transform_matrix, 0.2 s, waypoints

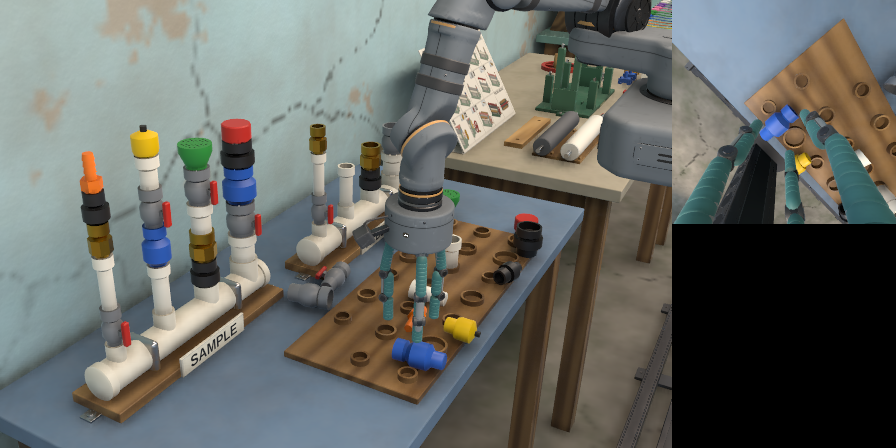R 361 312 858, 1 -1 -100, 100 7 1, 68. Base. Camera -55 1245 1504, 46 -78 -43, -86 -51 0
matrix: -0.071 0.997 0.010 0.361 0.997 0.071 -0.010 0.312 -0.011 0.009 -1.000 0.858; gripper: 0.068
base: 0.000 0.000 0.000

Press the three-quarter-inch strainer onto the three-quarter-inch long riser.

matrix: -0.069 0.998 0.008 0.360 0.998 0.069 -0.004 0.312 -0.004 0.007 -1.000 0.851
base: 0.000 -0.001 0.000
